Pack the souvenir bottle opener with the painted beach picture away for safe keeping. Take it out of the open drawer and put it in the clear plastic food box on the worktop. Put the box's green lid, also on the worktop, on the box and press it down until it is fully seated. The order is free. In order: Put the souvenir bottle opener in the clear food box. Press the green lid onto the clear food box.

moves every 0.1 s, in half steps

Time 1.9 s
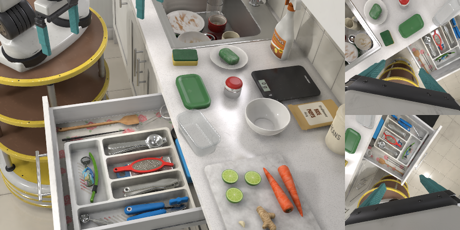C546 R430699511500600500450500413110e364632569 L491708575500600500450500413110e435634643

R499498502500500500460 L499498502
R501510498500502500460
R502528490500508500460
R506550481500514500460
R510570472500518500460 L497500501
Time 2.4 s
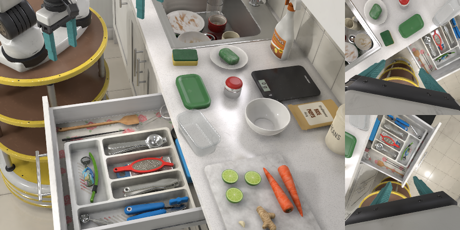C546 R431707508500600500444500417070e366632567 L491708575500600500450500413110e435634643

R512584466500522500466
R513588464498524499500
R513590464498524499500
R513592464498526499500
R512594466498526499500
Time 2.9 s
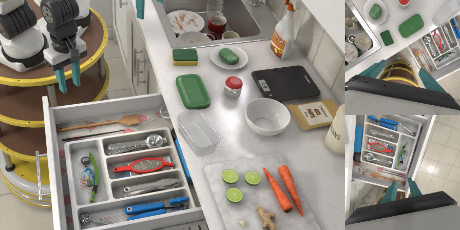C546 R436733497499600500426500433036e376634557 L491708575500600500450500413110e435634643

R512594468499524497500
R510594472499524497500
R511594474498524499500
R509596478498524499500
R507598479498524499500
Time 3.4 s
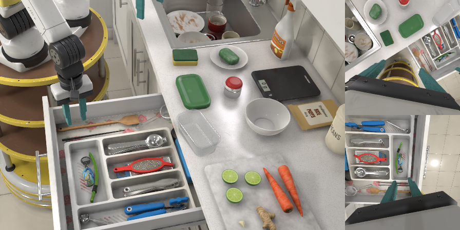C546 R439760489500600500413500452036e388640544 L491708575500600500450500413110e435634643

R506598481498526499500
R506598485498526499500
R506598487498522499500
R505598489498520499500
R501594492498516499500
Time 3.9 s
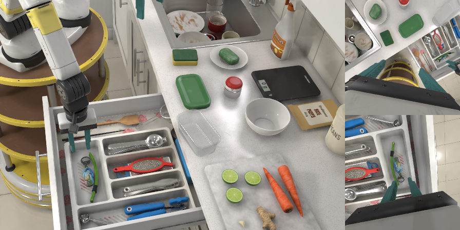C546 R440788485499600500404499472036e403651531 L491708575500600500450500413110e435634643

R502590494
R502574496
R501554498
R500530500
R499510502
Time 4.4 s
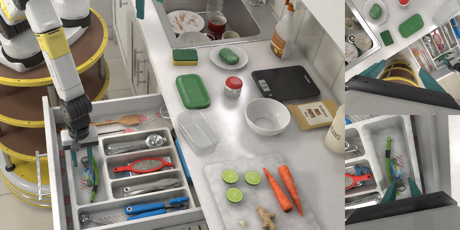C546 R441804484500600500404500473036e410662522 L491708575500600500450500413110e435634643

hold
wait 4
R498496504
hold
hold
R499500502
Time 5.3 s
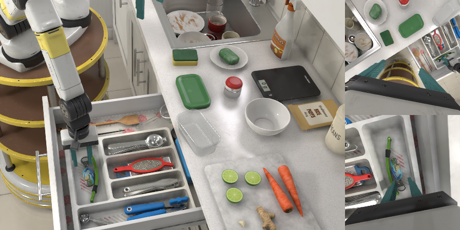C546 R441803484500600500404500473036e410661523 L491708575500600500450500413110e435634643

R499508502
R498514504503498499500
R498516504
R501516503
R505512504
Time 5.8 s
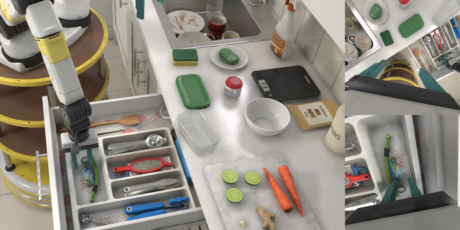C546 R441807485500600501404500472036e411664520 L491708575500600500450500413110e435634643

R507508505
R507504503
R507504503
R505506504
R501508503
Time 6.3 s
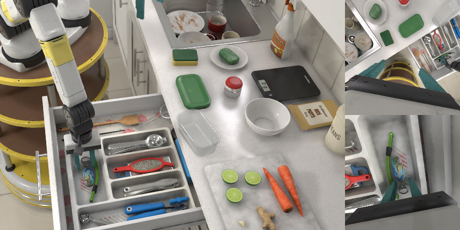C546 R443809485500600501404500472036e413666520 L491708575500600500450500413110e435634643

R499504502
R499500502
hold
hold
R499498502500500500464
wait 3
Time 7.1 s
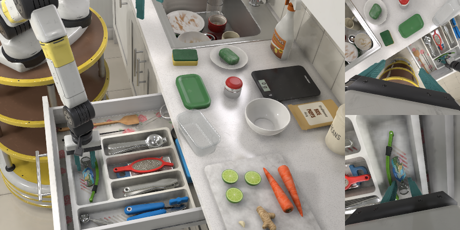C546 R443810485500600501404500472035e413666519 L491708575500600500450500413110e435634643

hold
hold
hold
hold
R499476502
R499450502
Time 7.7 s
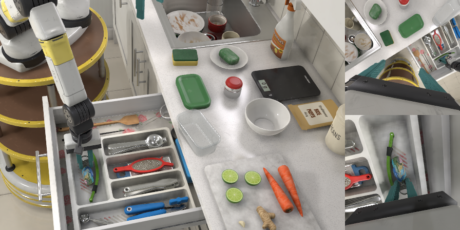C546 R443807485500600501404500472022e413665520 L491708575500600500450500413110e435634643

R499424502
R499404502
R504392502
R510390502498498499500
R522392505498494499500
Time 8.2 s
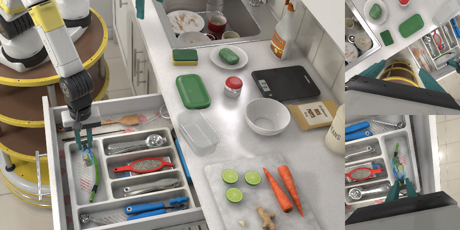C546 R445780485501600500404501471022e403651532 L491708575500600500450500413110e435634643

R534396506500494500500
R551406509500494500500
R568416510498492499500
R582432511498492499500
R595448512498494499500
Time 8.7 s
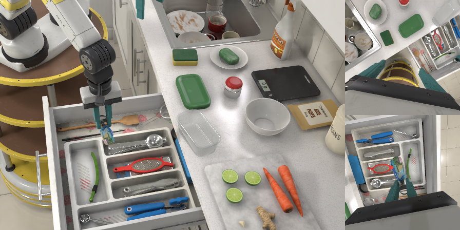C546 R460758487501600499406501465022e402646540 L491708575500600500450500413110e435634643

R603466514499494497500
R607480515499494497500
R607490515499494497500
R608498516499492497500
R609502514499492497500
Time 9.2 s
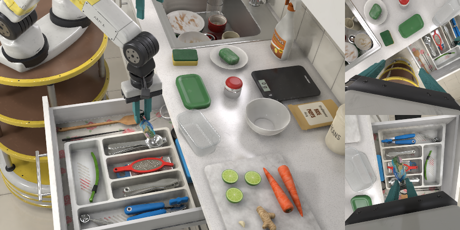C546 R493753491503600499409502459022e419655539 L491708575500600500450500413110e435634643

R609502514497494497500
R607502514497494497500
R607502515497494497500
R605502515499494497500
R597502513498494499500
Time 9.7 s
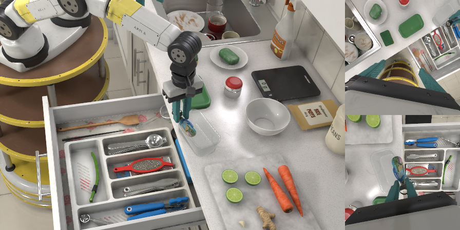C546 R523754495504600498411502454022e440674538 L491708575500600500450500413110e435634643

R576502511498494499500
R551502507499496497500
R524500504499498497500
hold
hold
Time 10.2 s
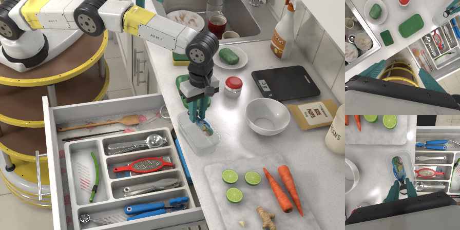C546 R533755496504600497413503451022e451691538 L491708575500600500450500413110e435634643

hold
hold
hold
R495498502
R493498501
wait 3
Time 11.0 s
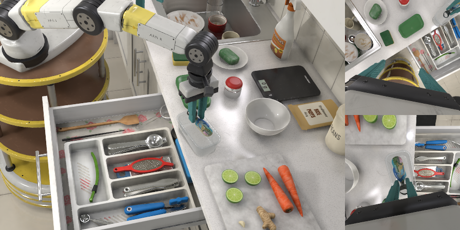C546 R532755496505600497413503451022e450690538 L491708575500600500450500413110e435634643

R497514503
R497532503501500503500
R495550502502498505500
R495562502502498505500
R495558502503500503500
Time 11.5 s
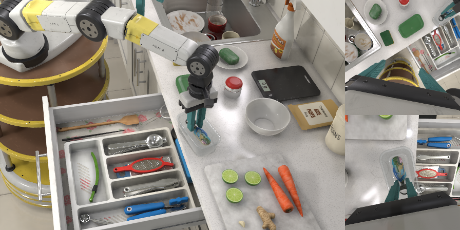C546 R532767496501600499413500451022e452695538 L491708575500600500450500413110e435634643

R497546503
R497534503
R497524503500500500500
R497512503
hold
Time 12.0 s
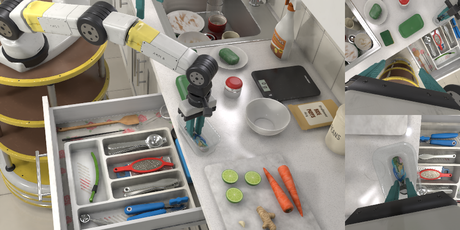C546 R532774496501600500413500451022e453697537 L491708575500600500450500413110e435634643

hold
R497498501
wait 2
R497498503
R497498503500500500514
hold
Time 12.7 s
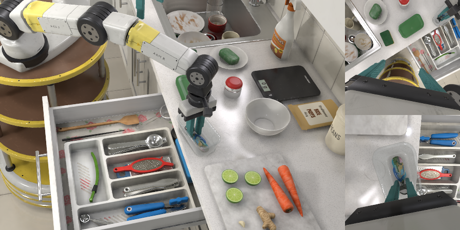C546 R532774496500600500413500451022e453698537 L491708575500600500450500413110e435634643

hold
hold
hold
hold
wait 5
R497486503
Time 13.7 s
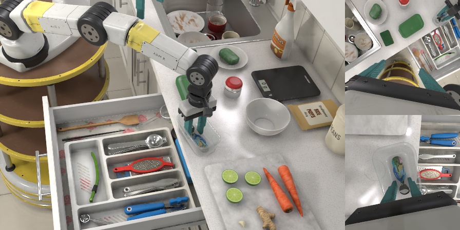C546 R532774496500600500413500451036e453698537 L491708575500600500450500413110e435634643

R497468503
R497446501499498497500
R497430501497498497500
R497430501497500497500
R497446503
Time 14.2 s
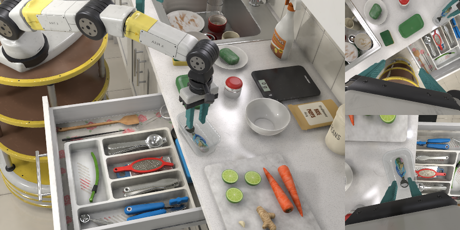C546 R532761496502600499413501450036e452693538 L491708575500600500450500413110e435634643

R497468503
hold
hold
R495500502
hold
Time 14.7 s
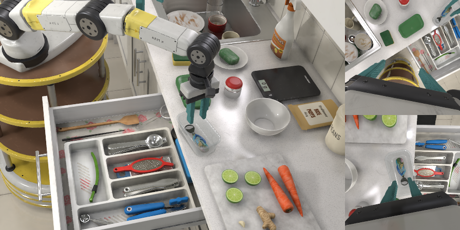C546 R532755496502600498413501450036e452694538 L491708575500600500450500413110e435634643

hold
hold
Re498510488
hold
Re496514483
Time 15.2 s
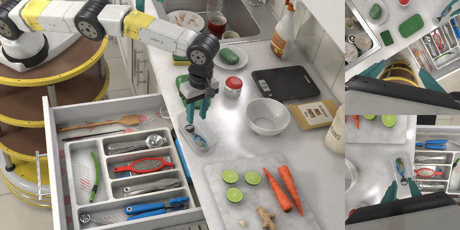C546 R532755496502600498413501450036e451693537 L491708575500600500450500413110e435634643

hold
Re498518484
hold
Re499518487
hold
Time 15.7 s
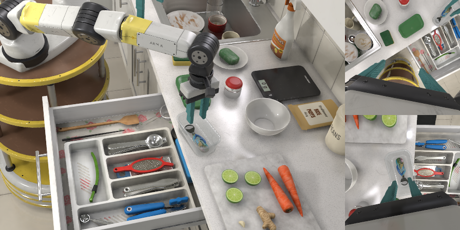C546 R532755496503600498413501450036e449695532 L491708575500600500450500413110e435634643

Re500520489
R498498506500500500540
R496498520498502499540e488494486
R498498545496506498540
R497496568494510498540
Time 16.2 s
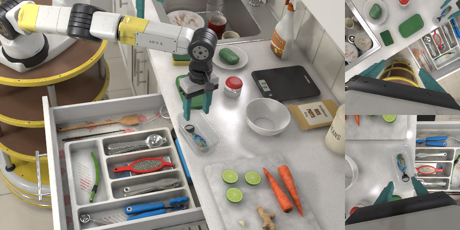C546 R532755503503600497412501453069e445693529 L491708575500600500450500413110e435634643

R498498591493514497540
R497498603491516496534
R497498608491516496500
R497502608493516497500
R498508606492516499500e511478540
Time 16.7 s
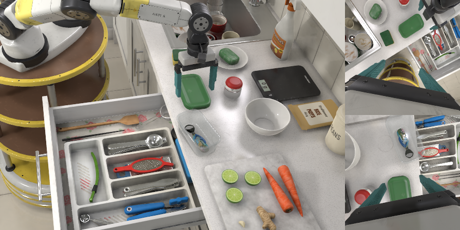C546 R532756531505599487406500467110e441677536 L491708575500600500450500413110e435634643

R498524595492514499500
R499542582494510498500
R499546558
R498540536e514520502
R496524514e509520493
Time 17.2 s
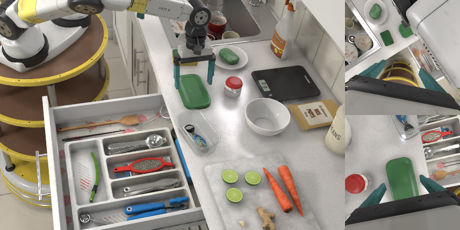C546 R532767547505598483404500473110e444676543 L491708575500600500450500413110e435634643

R498508506500500500500e506512496
R497498501
hold
hold
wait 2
R501496498
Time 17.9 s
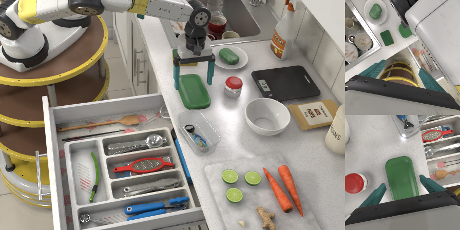C546 R532767548505598483404500473110e445677542 L491708575500600500450500413110e435634643

hold
hold
hold
R497516501500502500500
R497532501
R497534501
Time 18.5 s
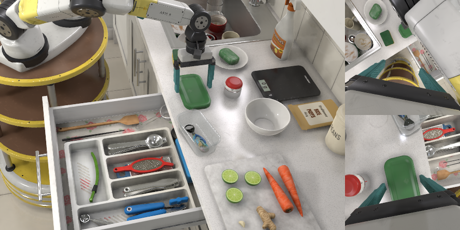C546 R532771547504598483404500474110e446678542 L491708575500600500450500413110e435634643

R497528501
R499514502
hold
R497498501
hold
R498498499500500500460
R498498499500500500460
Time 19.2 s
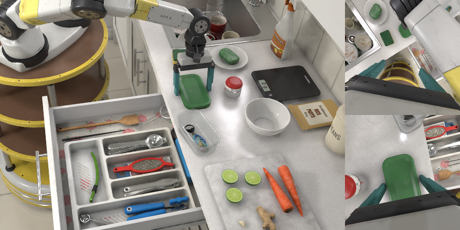C546 R532774547505598483404500474110e447680542 L491708575500600500450500413110e435634643

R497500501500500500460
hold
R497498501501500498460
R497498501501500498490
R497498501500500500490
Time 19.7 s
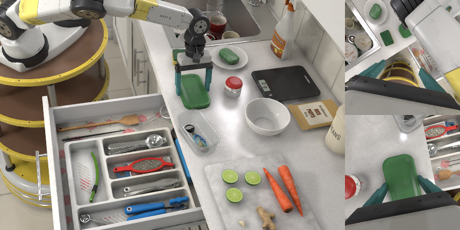C546 R532774547505598483404500474097e446680542 L491708575500600500450500413110e435634643

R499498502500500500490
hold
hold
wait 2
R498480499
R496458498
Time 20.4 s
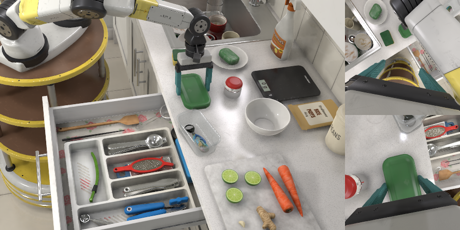C546 R532774548505598483404500474097e446679542 L491708575500600500450500413110e435634643

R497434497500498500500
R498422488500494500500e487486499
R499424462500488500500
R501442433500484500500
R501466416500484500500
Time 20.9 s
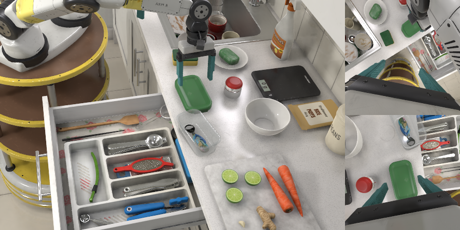C546 R533755539507598484406501466092e441674540 L491708575500600500450500413110e435634643

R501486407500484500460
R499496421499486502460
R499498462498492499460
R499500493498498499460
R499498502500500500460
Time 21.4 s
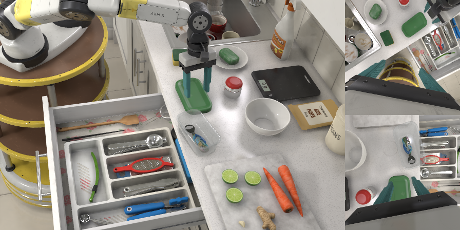C546 R533753524508598485410501456060e440677535 L491708575500600500450500413110e435634643

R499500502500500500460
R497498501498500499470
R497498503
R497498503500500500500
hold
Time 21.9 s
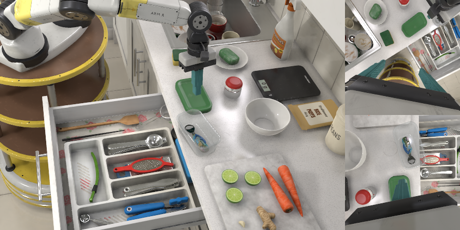C546 R533753524508598484410500457000e440677535 L491708575500600500450500413110e435634643

R497498501500500500540
R497498512500502500540
R496500529500504500540
R497506549500508500540
R497514564500512500540
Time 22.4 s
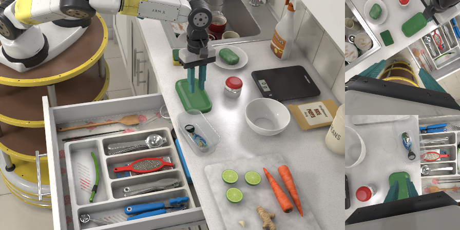C546 R533753528507598484409500459025e440675537 L491708575500600500450500413110e435634643

R498530565500514500540
R498548556500514500540
R497552538500510500535
R497542518
R497524507
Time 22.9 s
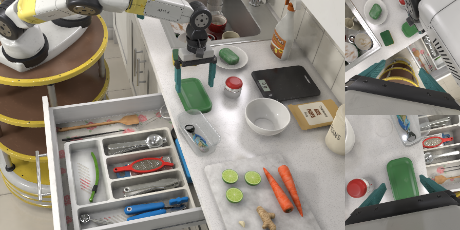C546 R533765542505598483405500469110e444676541 L491708575500600500450500413110e435634643

hold
R497500501
hold
hold
R498508499e506514492
R498524499
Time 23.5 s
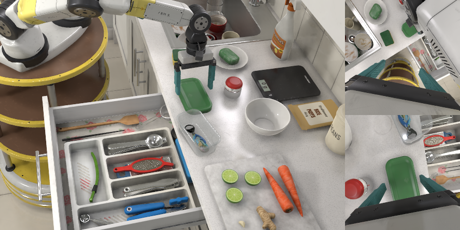C546 R532768542505598483405500469110e444678541 L491708575500600500450500413110e435634643

R498532499
R499530502
R497522501
hold
hold
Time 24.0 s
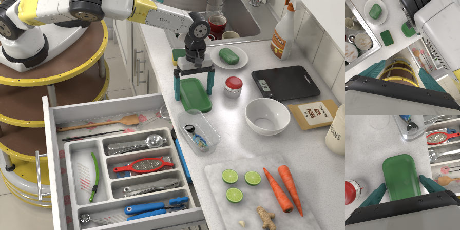C546 R532774542505598483405500469110e446680540 L491708575500600500450500413110e435634643

R499498502500500500460
R499498502500500500460
R497498501500500500460
hold
R498498499500500500460
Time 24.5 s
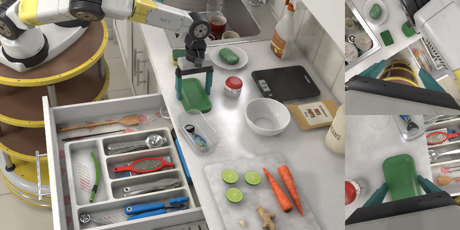C546 R532774542505598484405500469097e446680540 L491708575500600500450500413110e435634643

R498498499500500500490
R497498501500500500490
R497498501500500500490
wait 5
R499476502
R498452499
R499426493500496500500
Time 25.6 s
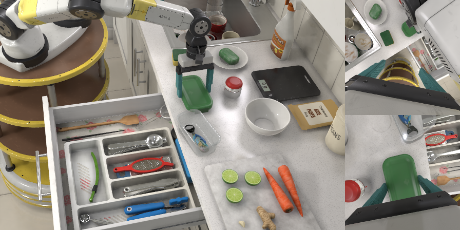C546 R533769542505598483405500469097e445678541 L491708575500600500450500413110e435634643

R498414480500490500500
R501424448500486500500e484494482
R502448418500484500500e488512467
R501476402500484500500
R499492406500486500500
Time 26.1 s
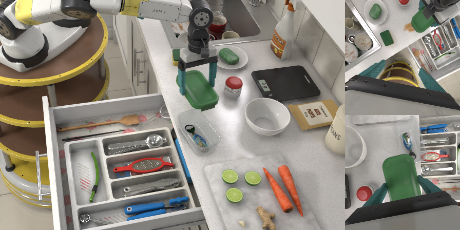C546 R533753528507599485409500458097e440677535 L491708575500600500450500413110e435634643

R499500426498488499500
R501498448498492499500
R498498473498496499500
hold
hold
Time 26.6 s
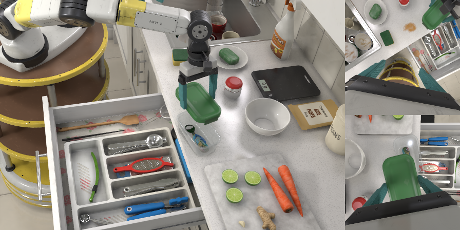C546 R534753513508598485413500451097e440680532 L491708575500600500450500413110e435634643

R499498502
hold
R498498499
R497498488502500496500
R495500472501500494500
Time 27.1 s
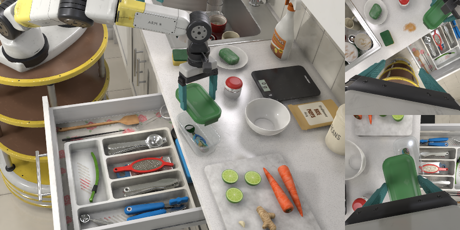C546 R534753511510598485413501451097e439680531 L491708575500600500450500413110e435634643

R494500454500500489500
R493500440501500487500
R493500436502500486500
R493502440500500485500e475512463
R495508456
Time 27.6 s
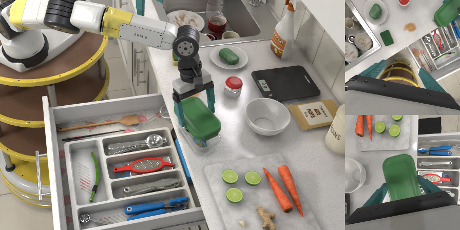C546 R532754495521597486414512451097e432680522 L491708575500600500450500413110e435634643

R496514474
R498514490
R496512498
R499508502
R502506501
